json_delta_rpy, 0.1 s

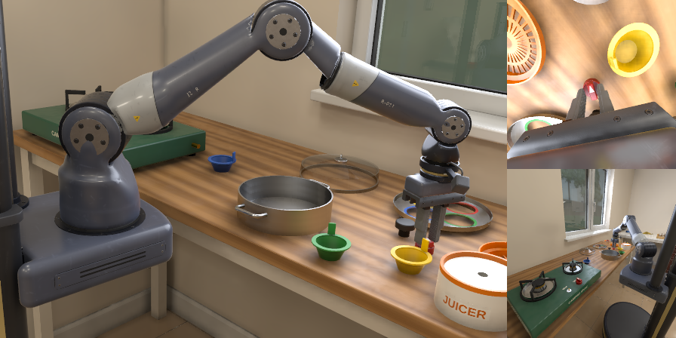R 519 -412 883, 0 0 -100, -96 29 0, 24. Base. Camera -429 -919 1350, 65 68 -33, 74 -67 5

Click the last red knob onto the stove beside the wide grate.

{"arm": {"position": {"x": -0.2, "y": 0.0, "z": -1.2}}}
